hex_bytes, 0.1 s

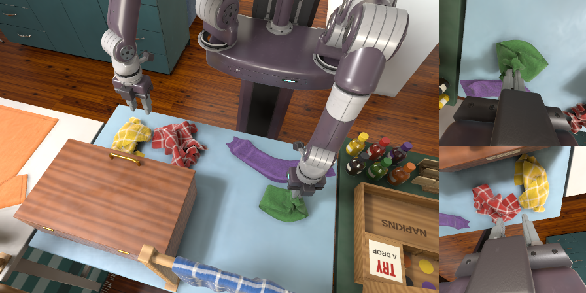R -237 633 555, 0 100 0, -96 0 28, 39. L 247 762 328, 1 100 -1, -100 1 2, 4. Base. Camera 1657, 1 84 55, 100 -1 0

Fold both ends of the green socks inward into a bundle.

80080080080080080094F7F887C83F805800863FFF800800800
